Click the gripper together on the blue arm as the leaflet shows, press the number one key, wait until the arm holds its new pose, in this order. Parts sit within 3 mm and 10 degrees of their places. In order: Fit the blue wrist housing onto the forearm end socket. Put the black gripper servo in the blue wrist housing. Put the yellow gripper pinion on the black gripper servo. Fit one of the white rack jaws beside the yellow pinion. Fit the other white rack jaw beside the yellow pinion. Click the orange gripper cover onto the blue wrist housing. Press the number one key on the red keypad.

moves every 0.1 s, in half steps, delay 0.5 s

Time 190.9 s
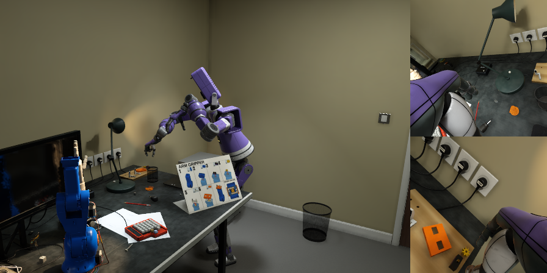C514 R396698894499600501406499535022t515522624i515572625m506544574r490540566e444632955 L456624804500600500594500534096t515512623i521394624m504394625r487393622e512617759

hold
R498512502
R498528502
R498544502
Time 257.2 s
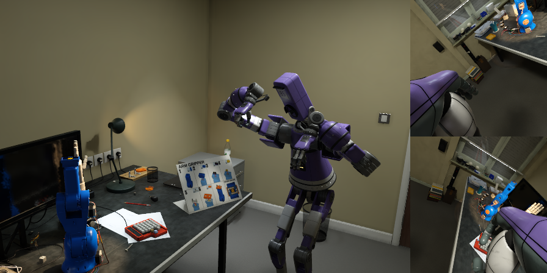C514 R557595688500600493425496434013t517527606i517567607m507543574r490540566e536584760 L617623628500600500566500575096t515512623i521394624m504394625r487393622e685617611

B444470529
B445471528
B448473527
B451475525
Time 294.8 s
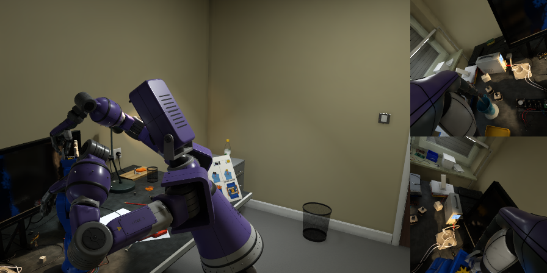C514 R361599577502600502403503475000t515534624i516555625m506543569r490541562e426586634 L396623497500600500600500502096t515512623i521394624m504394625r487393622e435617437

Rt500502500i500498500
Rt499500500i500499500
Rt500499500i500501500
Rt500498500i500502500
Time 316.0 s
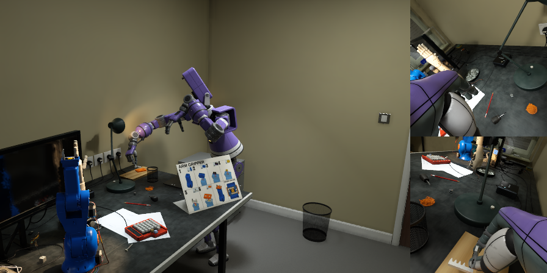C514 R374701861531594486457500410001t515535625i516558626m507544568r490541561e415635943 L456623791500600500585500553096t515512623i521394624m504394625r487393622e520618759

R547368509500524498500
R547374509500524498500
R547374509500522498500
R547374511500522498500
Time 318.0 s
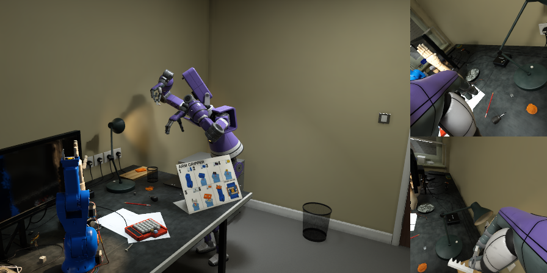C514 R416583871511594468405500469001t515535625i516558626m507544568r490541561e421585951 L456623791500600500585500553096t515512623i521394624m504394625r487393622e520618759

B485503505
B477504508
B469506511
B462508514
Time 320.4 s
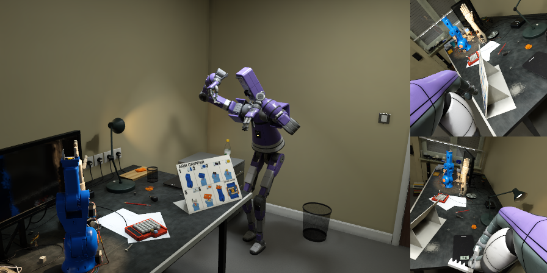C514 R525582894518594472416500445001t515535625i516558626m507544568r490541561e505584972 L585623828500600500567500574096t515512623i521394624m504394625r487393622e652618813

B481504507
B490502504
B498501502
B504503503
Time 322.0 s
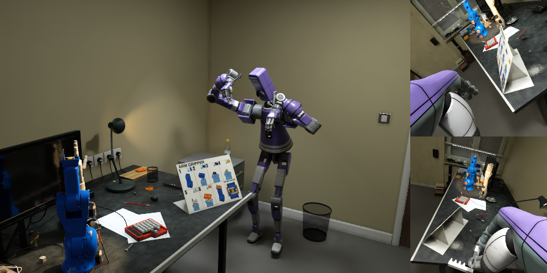C514 R550582875522594474425500434001t515535625i516558626m507544568r490541561e522584953 L619623818500600500555500583096t515512623i521394624m504394625r487393622e690618818

B562538541
B564539542
B565539542
B565539542
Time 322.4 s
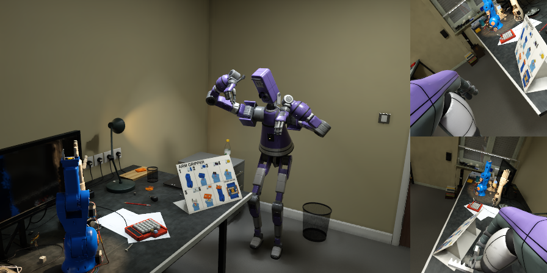C514 R555582842525594477432500427001t515535625i516558626m507544568r490541561e519584918 L629623792500600500547500588096t515512623i521394624m504394625r487393622e699618799

B566540544
B564539542
B565539542
B564538541
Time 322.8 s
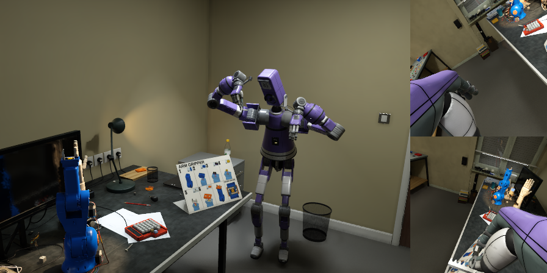C514 R565582802527594480441500420001t515535625i516558626m507544568r490541561e521584875 L645624761500600500536500593096t515512623i521394624m504394625r487393622e713618777

B563538541
B561537540
B559535538
B555532535
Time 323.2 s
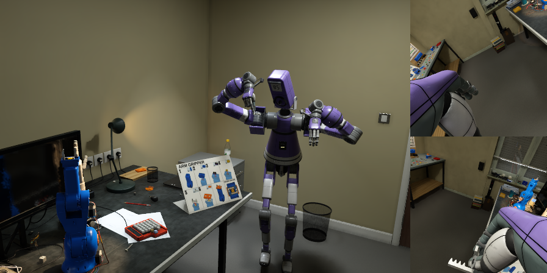C514 R582582761530594484451500413001t515535625i516558626m507544568r490541561e528584828 L665624731500600500525500597096t515512623i521394624m504394625r487393622e731618755

B552531534
B548529532
B544526529
B540524526
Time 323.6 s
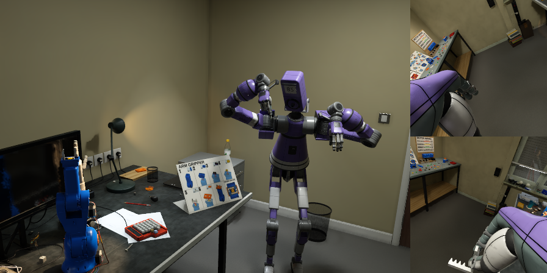C514 R601582725531594487462500408001t515535625i516558626m507544568r490541561e541584785 L688624704500600500513500599096t515512623i521394624m504394625r487393622e751618736

B535520522
B530517519
B525514516
B519511513
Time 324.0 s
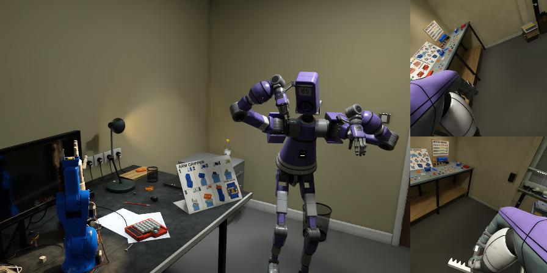C514 R620582698532594490471500404001t515535625i516558626m507544568r490541561e555584751 L709624686500600500504500600096t515512623i521394624m504394625r487393622e769618722

B514508509
B508504505
B503502501
B503501498
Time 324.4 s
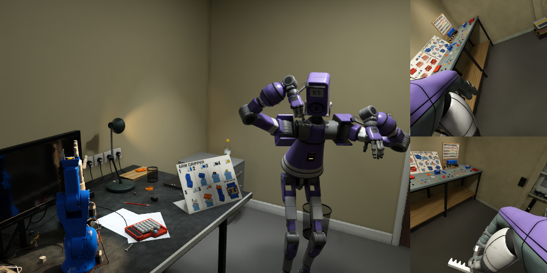C514 R634582681533594492477500403001t515535625i516558626m507544568r490541561e566584728 L723624674500600500497500600096t515512623i521394624m504394625r487393622e782618714

B505501496
B509502493
B513504490
B518505487
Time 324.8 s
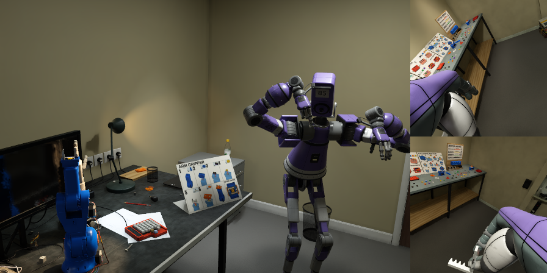C514 R640582675533594493479500402001t515535625i516558626m507544568r490541561e572584718 L729624670500600500495500600096t515512623i521394624m504394625r487393622e787618711

B521505485
B524506483
B526507480
B530508477
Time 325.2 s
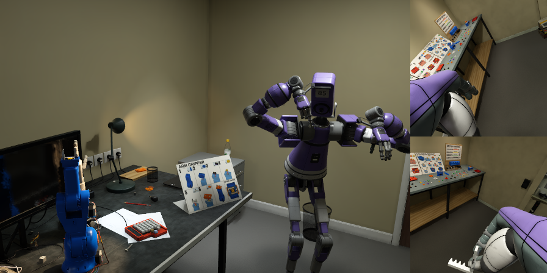C514 R639582674533594492477500403001t515535625i516558626m507544568r490541561e572584718 L728623667500600500497500600096t515512623i521394624m504394625r487393622e787618708

B533508475
B537509472
B540510470
B543510467
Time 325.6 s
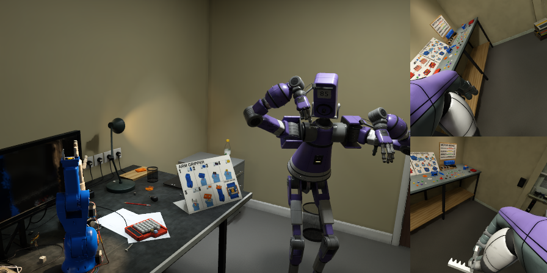C514 R637582667533594491473500404001t515535625i516558626m507544568r490541561e572584714 L725623656500600500501500600096t515512623i521394624m504394625r487393622e787618695

B546511465
B549511463
B553512461
B555513459
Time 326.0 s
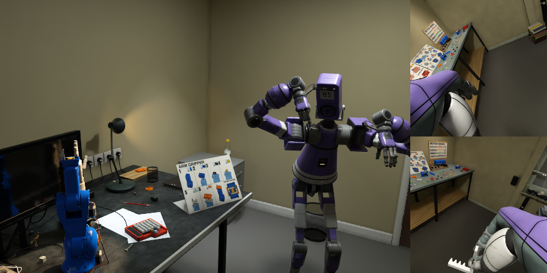C514 R633582656532594488466500406001t515535625i516558626m507544568r490541561e572584709 L720623640500600500509500600096t515512623i521394624m504394625r487393622e785618675

B557514457
B559513455
B561513454
B563514452
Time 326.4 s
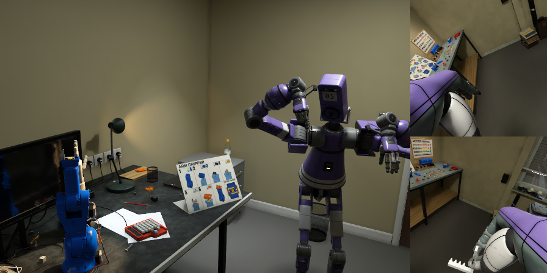C514 R626581643530594485457500410001t515535625i516558626m507544568r490541561e570584701 L711623617500600500519500598096t515512623i521394624m504394625r487393622e779618646

B565515451
B567515450
B569515448
B571516446
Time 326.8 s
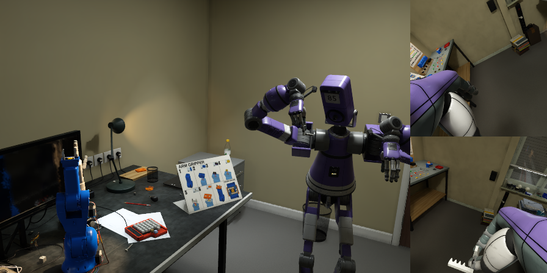C514 R616581627528594481446500416001t515535625i516558626m507544568r490541561e568584692 L698623590500600500531500595096t515512623i521394624m504394625r487393622e769618612

B572516445
B573516445
B574516444
B576517443
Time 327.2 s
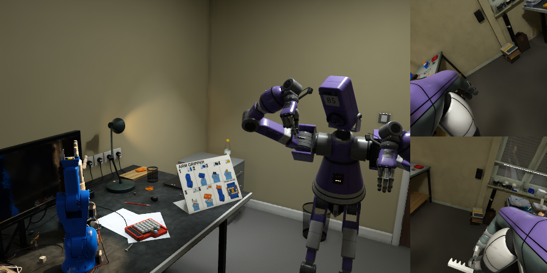C514 R602581610525594478434500425001t515535625i516558626m507544568r490541561e564584682 L678623563500600500544500590096t515512623i521394624m504394625r487393622e751618574

B577517442
B579517441
B577516442
B577516442
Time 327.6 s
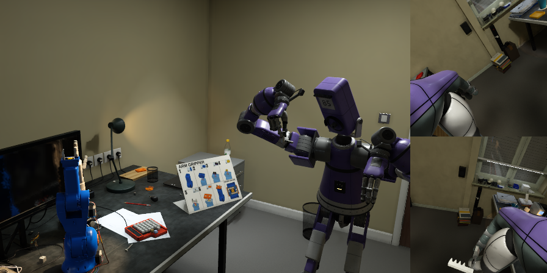C514 R584582595521594474423500436001t515535625i516558626m507544568r490541561e558584672 L651623536500600500558500582096t515512623i521394624m504394625r487393622e726618536

B578517441
B578517441
B578517441
B578517442
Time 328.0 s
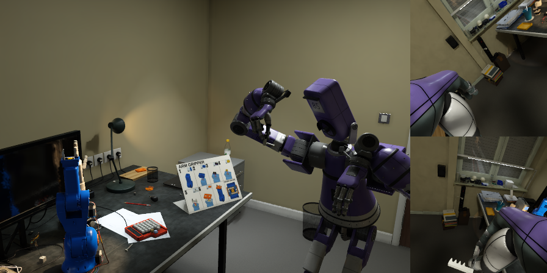C514 R562582580517594471413500450001t515535625i516558626m507544568r490541561e550584662 L618624511500600500571500571096t515512623i521394624m504394625r487393622e692617499

Rt502506498r500500499 B579517441
B577516442
B577516442
B575516443
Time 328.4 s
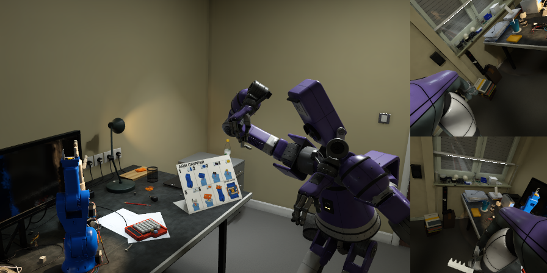C514 R539582571512594468406500466001t515535625i516558626m507544568r490541561e540584653 L582624494500600500582500558096t515512623i521394624m504394625r487393622e653617469

B575517443
B572516446
B571516447
B570515447
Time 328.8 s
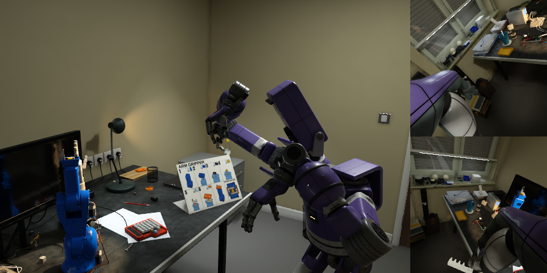C514 R514582566506594467402500482001t516535625i516558626m507544568r490541560e529584646 L543624482500600500590500543096t515512623i521394624m504394625r487393622e609618446

B568515449
B566515450
B565515451
B562514453
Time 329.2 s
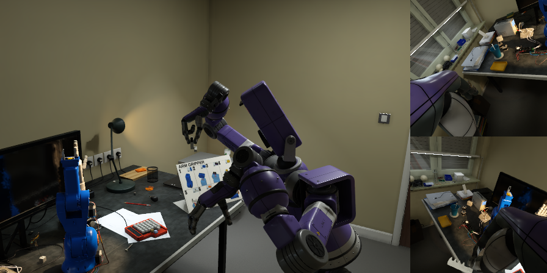C514 R489582565501594466400500498001t516535625i516558626m507544568r490541560e517584642 L505623477500600500596500528096t515512623i521394624m504394625r487393622e564618431

B560514454
B557513456
B555513459
Rt500506499 B553512461
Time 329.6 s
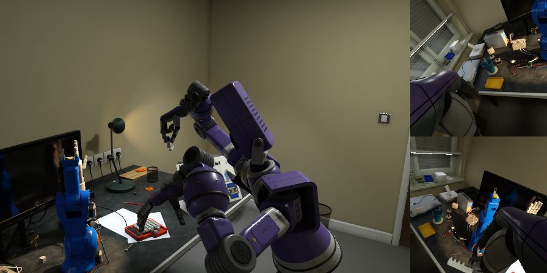C514 R467582568496594466401500513001t516535625i516558626m507544568r490541560e506584639 L470624479500600500599500513096t515512623i521394624m504394625r487393622e520618424

B550512462
B547511464
B543510467
B541510469
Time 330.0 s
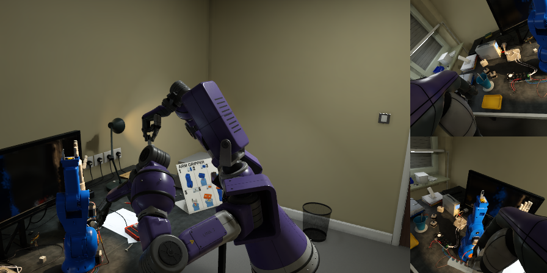C514 R448582573491594467403500526001t516535625i516558626m507544568r490541560e496584639 L439624484500600500600500500096t515512623i521394624m504394625r487393622e482618423

B538509472
B535509474
B532508476
B528507478
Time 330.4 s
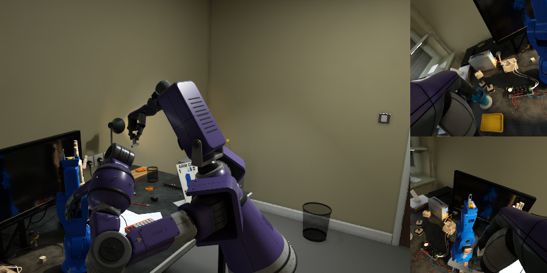C514 R433582579488594468407500536001t516534625i516557626m507544568r490541560e487584639 L415624491500600500599500490096t515512623i521394624m504394625r487393622e449618426

B524506481
B522506483
B518505487
B514504489
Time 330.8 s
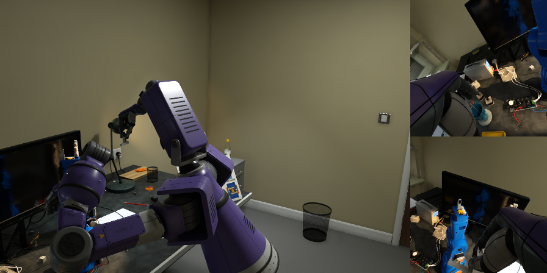C514 R422582584485594469410500543001t516534625i516557626m507544568r490541560e481584640 L397624499500600500598500482096t515512623i521394624m504394625r487393622e425618431

B510503492
B507502494
B504501497
hold
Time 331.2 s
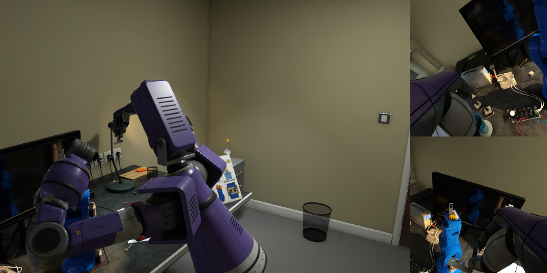C514 R415582588484594470412500548001t516534625i516557626m507544568r490541560e477584641 L386623504500600500597500476096t515512623i521394624m504394625r487393622e409618436

hold
hold
R496500498500510500500
R486502496500520500500
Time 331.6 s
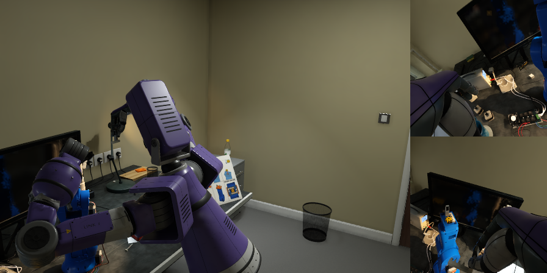C514 R413582590483594471413500550001t516534625i516557626m507544568r490541560e475584641 L381623507500600500597500474096t515512623i521394624m504394625r487393622e402618438

R471504491500530500500
R455504488501536502500
R437504483501542502500
R421506479500548503500
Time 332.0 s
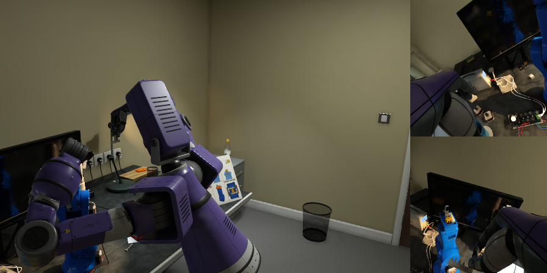C514 R413582590483594471414500550001t516534625i516557626m507544568r490541560e475584641 L381623507500600500597500474096t515512623i521394624m504394625r487393622e402618438

R404510475500550503500e425460435
R391514472501550502500t499506498e430452423
R401524475501548502500e436462423
R419534477503548503500e444472429
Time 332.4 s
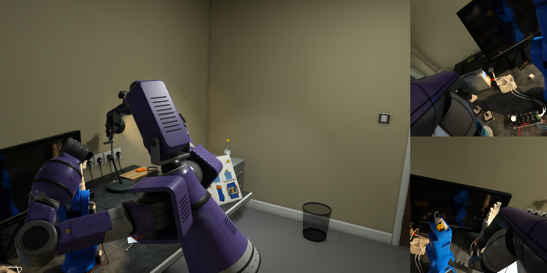C514 R405582588476594476427500569001t516534625i516557626m507544568r490541560e469580638 L381623507500600500597500474096t515512623i521394624m504394625r487393622e402618438

R447546488500532503500e465488456
R472546495e487502488
R490538501
R500524500
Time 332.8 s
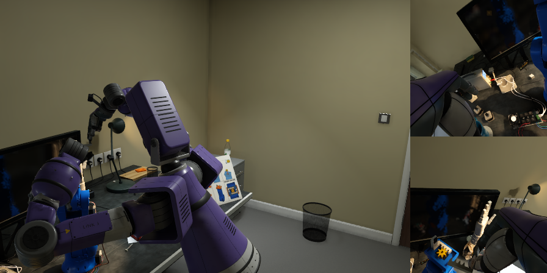C514 R385585583469594485455499589001t515535625i516557626m507544568r490541560e455572625 L381624507500600500597500474096t515512623i521394624m504394625r487393622e401618438

hold
R499504498
Rt502506499
R500500500
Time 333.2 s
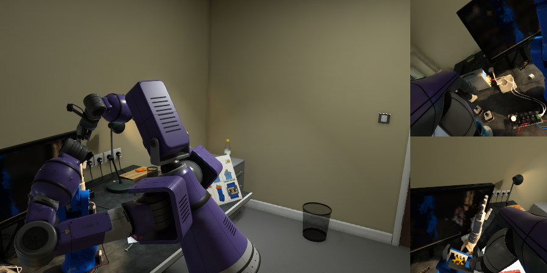C514 R375593581466594491473499596001t514535625i516557626m507544568r490541560e447569615 L381624507500600500597500474096t515512623i521394624m504394625r487393622e401618438

hold
R501502502500506506500
R500504503496510511500
R501508504493512514500
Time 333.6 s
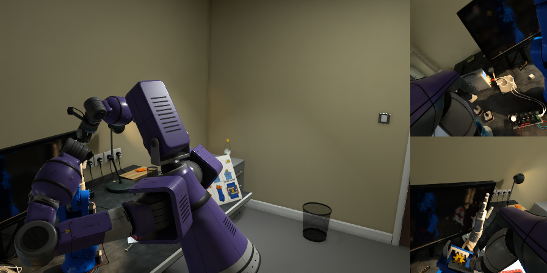C514 R375596581466594491472499596001t514535625i516557626m507544568r490541560e446570616 L381623507500600500597500474096t515512623i521394624m504394625r487393622e401618438

R501506504493512514500
R501504502497508508500
hold
hold
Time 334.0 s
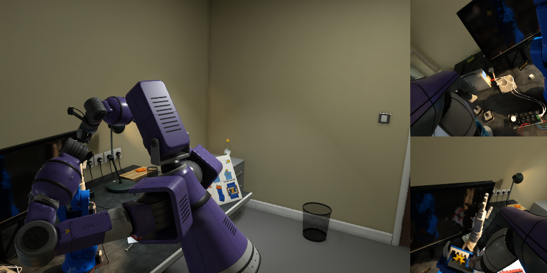C514 R375596581463593492475499597001t515534625i516557626m507544568r490541560e446570616 L381623507500600500597500474096t515512623i521394624m504394625r487393622e401618438

R500500500500500500500
hold
R501502502500492500500
R501502502498486501500
